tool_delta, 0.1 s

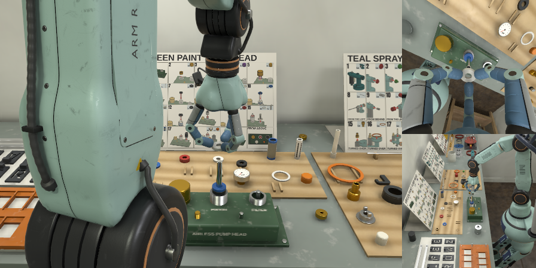R 38 323 586, 0 100 1, 100 0 -1, 23, tips 0 -21 133, 18 9 133, -15 8 133. Base. Camera 501, 0 45 89, 100 0 0

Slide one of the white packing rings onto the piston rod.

R499501509500500500485t500507496i491495494m510495493
